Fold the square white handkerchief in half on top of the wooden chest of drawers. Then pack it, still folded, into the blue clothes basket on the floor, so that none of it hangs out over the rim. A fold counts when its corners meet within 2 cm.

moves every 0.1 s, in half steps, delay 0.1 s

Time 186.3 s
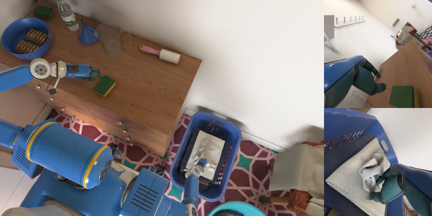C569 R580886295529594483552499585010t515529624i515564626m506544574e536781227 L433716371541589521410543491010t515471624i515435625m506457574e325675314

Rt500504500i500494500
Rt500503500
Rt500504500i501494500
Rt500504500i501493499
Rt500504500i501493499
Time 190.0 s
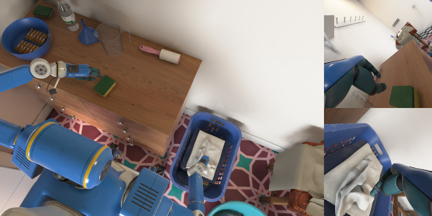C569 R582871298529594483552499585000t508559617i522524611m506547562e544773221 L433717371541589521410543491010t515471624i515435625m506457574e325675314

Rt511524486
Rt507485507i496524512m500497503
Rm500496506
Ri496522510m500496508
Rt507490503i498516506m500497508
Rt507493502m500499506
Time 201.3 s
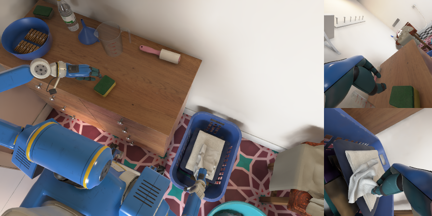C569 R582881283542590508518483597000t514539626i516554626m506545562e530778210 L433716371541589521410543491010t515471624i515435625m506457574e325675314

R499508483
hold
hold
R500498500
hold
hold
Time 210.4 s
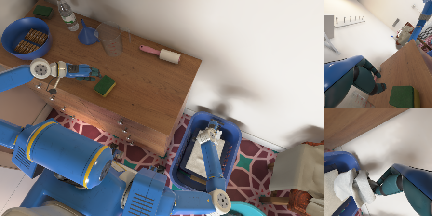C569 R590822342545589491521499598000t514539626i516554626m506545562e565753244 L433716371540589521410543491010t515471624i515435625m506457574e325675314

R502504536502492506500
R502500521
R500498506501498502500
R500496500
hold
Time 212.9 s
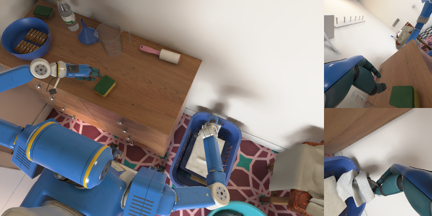C569 R591823350542591494517499599000t514539626i516554626m506545562e565754249 L433716371541589521410543491010t515471624i515435625m506457574e325675314

hold
hold
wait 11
R498510490
R497522477
R495530467
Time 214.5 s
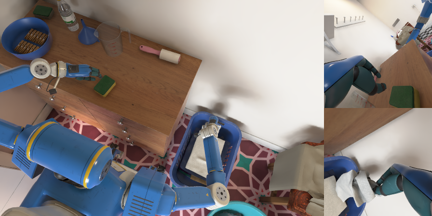C569 R591824349542591494517499599000t514539626i516554626m506545562e565754249 L433716371541589521410543491010t515471624i515435625m506457574e325675314

R495532463
R495532457
R494534448
R494532440
R493532436
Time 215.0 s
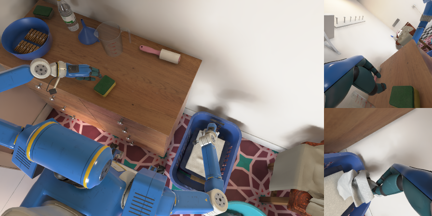C569 R590832341542591494517499599000t514539626i516554626m506545562e563757242 L433716371541589521410543491010t515471624i515435625m506457574e325675314

R493530436
R493532436
R493536438502500499500
R492538440
R491542441504500500500e479512459
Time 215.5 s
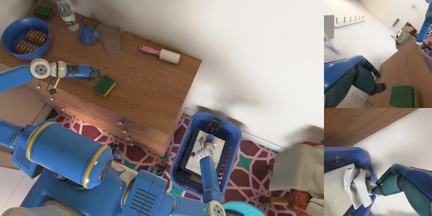C569 R588841324542591495516498599000t514539626i516554626m506545562e560758230 L433716371541589521410543491010t515471624i515435625m506457574e325675314

R494542444
R494544444504500500500
R492544445
R493544447504500498500
R494546450504500498500
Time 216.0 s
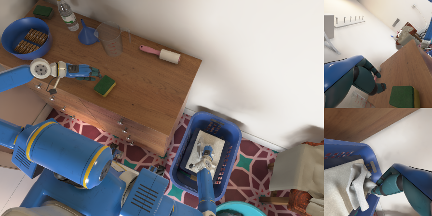C569 R586853310541591497516495599000t514539626i516554626m506545562e553762220 L433716371541589521410543491010t515471624i515435625m506457574e325675314

R494546455504500500500
R496546458504500500500
R495546461
R495546463504502498500
R496542465
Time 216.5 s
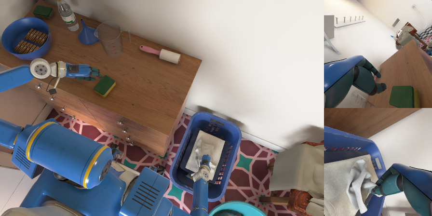C569 R585865299541591500516492598000t514539626i516554626m506545562e543770214 L433716371541589521410543491010t515471624i515435625m506457574e325675314

R495542467502500499500
R497538471
R496536476
R497532477
R497526482
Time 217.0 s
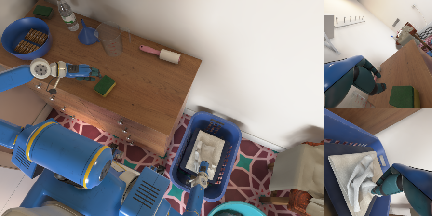C569 R584876292542591501517491598000t514539626i516554626m506545562e533777213 L433716371541589521410543491010t515471624i515435625m506457574e325675314

R497514488
hold
hold
R500498500
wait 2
R499498498
R497500493503502501500
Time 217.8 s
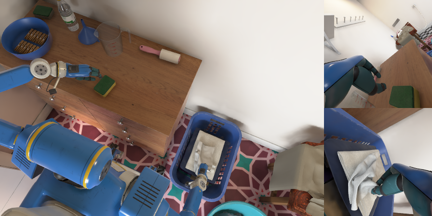C569 R584879289542591501517491598000t514539626i516554626m506545562e530780214 L433716371541589521410543491010t515471624i515435625m506457574e325675314

R496504484504502500500
R493508479506504498500
R493508477506504498500
R491508478506504498500
R491508478506504498500
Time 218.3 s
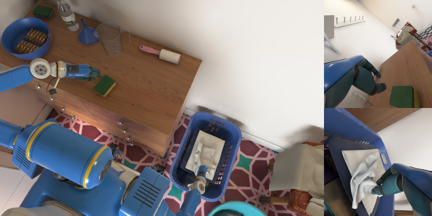C569 R582881286542591503519487597000t514539626i516554626m506545562e523783213 L433716371541589521410543491010t515471624i515435625m506457574e325675314

R491508478506504498500
R493506479506504498500
R493508479506504498500
R494508481506502498500
R495504487504502500500
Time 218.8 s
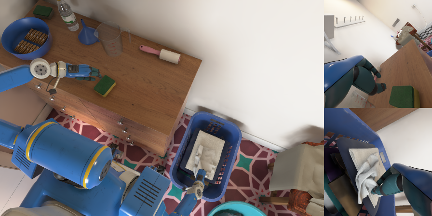C569 R581883281544590506522483596000t514539626i516554626m506545562e514786213 L433716371541589521410543491010t515471624i515435625m506457574e325675314

hold
hold
hold
hold
R505482511496496500500
R509468522492494501500
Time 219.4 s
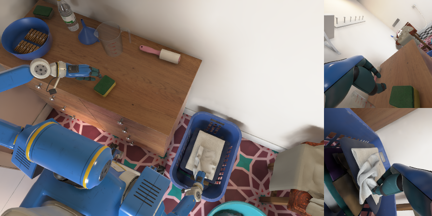C569 R580884279544590507523481596000t514539626i516554626m506545562e512787214 L433716371541589521410543491010t515471624i515435625m506457574e325675314

R511454532490492502500
R509450537491494504500
R511442541493494503500
R510438544493496503500
R509432546
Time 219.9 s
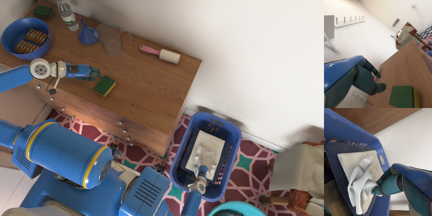C569 R582874287542591503518488598000t514539626i516554626m506545562e529777208 L433716371541589521410543491010t515471624i515435625m506457574e325675314

R508428551e576446510
R508428555498498501500
R508426562496498500500
R509428568494500500500
R510428572491500499500
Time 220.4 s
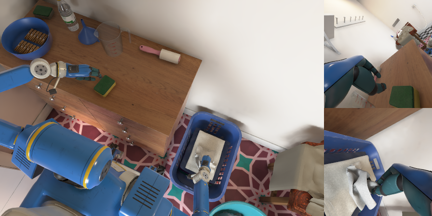C569 R584857300542591500517492598000t514539626i516554626m506545562e548764212 L433716371541589521410543491010t515471624i515435625m506457574e325675314

R509430574491500499500
R510432576494500500500
R509434579496500502500
R509436579
R509438579498500501500
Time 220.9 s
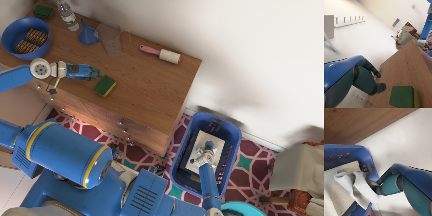C569 R587841318542591495517498599000t514539626i516554626m506545562e560755225 L433716371540589521410543491010t515471624i515435625m506457574e325675314

R512440580
R512444580
R511452578
R515456576
R517462573
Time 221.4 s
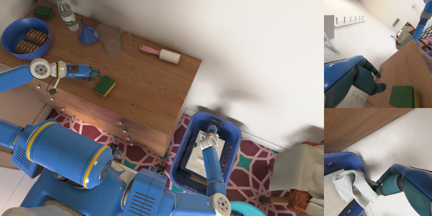C569 R590827338541591494517499599000t514539626i516554626m506545562e565752240 L433716371540589521410543491010t515471624i515435625m506457574e325675314

R517466573
R516470569
R514472559
R511478541
R507486521
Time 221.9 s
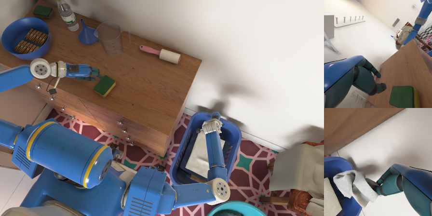C569 R594820356541591494517499599000t514539626i516554626m506545562e565752255 L433717371540589521410543491010t515471624i515435625m506457574e325675314

R501494508
hold
hold
hold
hold
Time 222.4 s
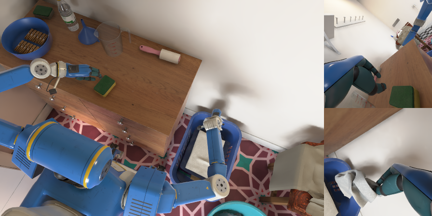C569 R595819359541591494517499599000t514539626i516554626m506545562e565752258 L433716371541589521410543491010t515471624i515435625m506457574e325675314

hold
hold
hold
hold
hold
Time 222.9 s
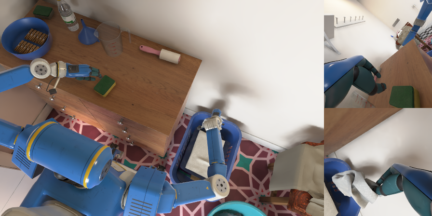C569 R595819359541591494517499599000t514539626i516554626m506545562e565752258 L433716371541589521410543491010t515471624i515435625m506457574e325675314

hold
hold
hold
hold
hold
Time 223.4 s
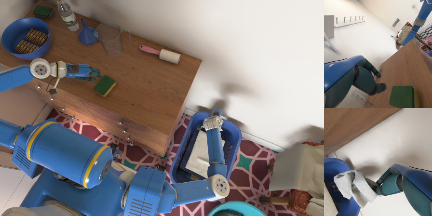C569 R595819359541591494517499599000t514539626i516554626m506545562e565752258 L433716371541589521410543491010t515471624i515435625m506457574e325675314

hold
hold
hold
hold
hold
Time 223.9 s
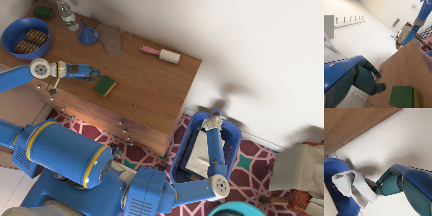C569 R595819359541591494517499599000t514539626i516554626m506545562e565752258 L433716371541589521410543491010t515471624i515435625m506457574e325675314

hold
hold
hold
hold
hold
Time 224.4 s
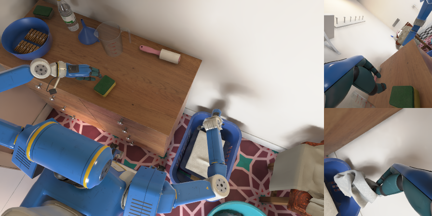C569 R595819359541591494517499599000t514539626i516554626m506545562e565752258 L433716371541589521410543491010t515471624i515435625m506457574e325675314

hold
hold
hold
hold
hold
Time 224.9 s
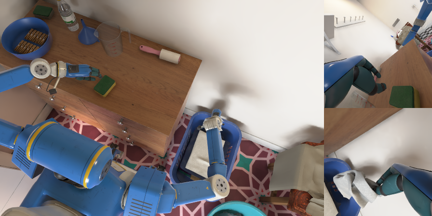C569 R595819359541591494517499599000t514539626i516554626m506545562e565752258 L433716371541589521410543491010t515471624i515435625m506457574e325675314

hold
hold
hold
hold
hold
